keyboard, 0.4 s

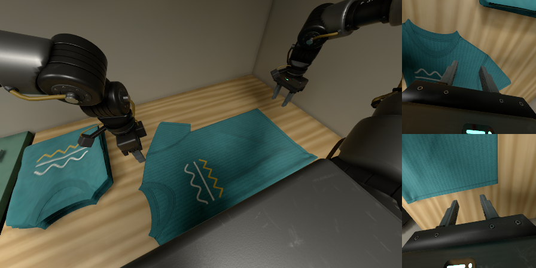R 357 391 520, 0 100 0, -44 0 90, 50. L -203 392 246, 0 100 0, -44 0 90, 50. Base. Head -25 51. Camera 1333, 0 77 63, 100 0 0

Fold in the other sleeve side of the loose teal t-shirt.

R> a1 f37 L> a1 f37 w1
